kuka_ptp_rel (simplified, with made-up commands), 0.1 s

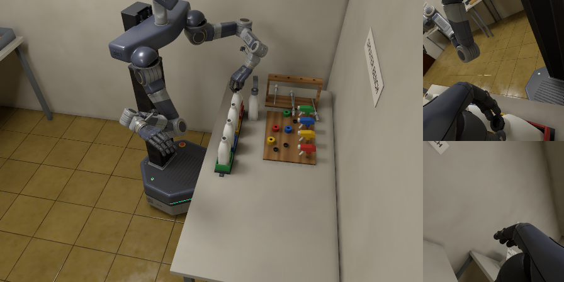R joints 19 31 65 121 51 -92 -51, 381 -498 308, 74 -20 -65, 62 -17 76, 96, tips 15 -12 123, 21 106 124, 4 106 125, -13 107 122, -28 104 102. L joints 52 82 -85 98 118 -85 -72, 376 138 199, -1 1 -100, 47 88 0, 24, tips 15 -27 124, 23 -66 126, 6 -65 124, -11 -43 56, -22 -42 51. Torso joints 538. Base. Camera 1037 -1242 1331, -37 61 -71, 87 50 -3

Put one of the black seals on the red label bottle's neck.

R: PTP_REL {A1 -0.20, A2 -0.27, A3 0.20, A4 -0.05, A5 0.17, A6 0.22, A7 -0.15}
L: PTP_REL {A1 0.31, A2 0.76, A3 0.18, A4 0.26, A5 0.69, A6 0.54, A7 1.03}
L: GRIP(36.4)
L: SET_thumb({thumb_x -0.1, thumb_y 1.8, thumb_z 0.0})
L: SET_index({index_x -0.3, index_y -2.1, index_z 0.2})
L: SET_middle({middle_x 0.0, middle_y -2.7, middle_z 0.5})
L: SET_ring({ring_x 0.6, ring_y 1.6, ring_z 1.6})
L: SET_little({little_x -0.1, little_y 1.1, little_z 2.7})
SET_torso({t1 1.2})
